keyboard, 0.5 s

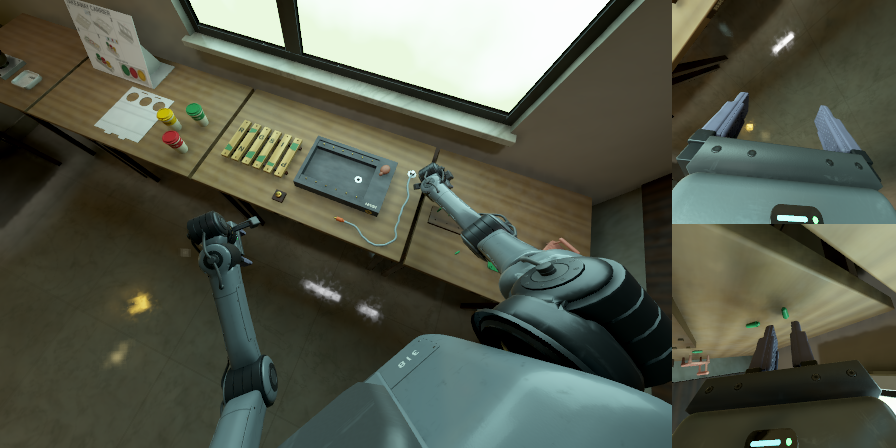R 496 876 502, 68 71 20, -28 0 96, 22. L -302 714 173, 1 100 1, 32 1 -95, 94. Base. Camera 914, 0 94 34, 100 0 0

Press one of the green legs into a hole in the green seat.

R> d1 f22 w4
